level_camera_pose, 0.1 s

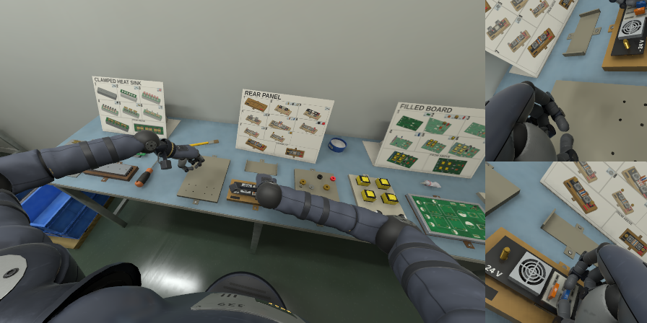R 63 582 341, -6 100 7, 16 -6 99, 6, tips 18 32 107, 19 60 108, 7 44 65, -10 41 58, -22 41 53. L -202 534 422, 0 100 0, -82 0 -57, 0, tips 18 -37 107, 19 -56 108, 6 -43 74, -10 -40 66, -22 -39 60. Base. Camera 1427, 0 76 66, 100 0 0
R516646335494600507516494599006t500500500i500500500m500500500r500500500l500500500 L449633356500600500418500443000t500500500i500500500m500500500r500500500l500500500 B500500500

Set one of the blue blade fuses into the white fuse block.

R516646335492600501516501599000t501502498i500496498m500499500l501499500 L449634356i499500501r500500499l501500499
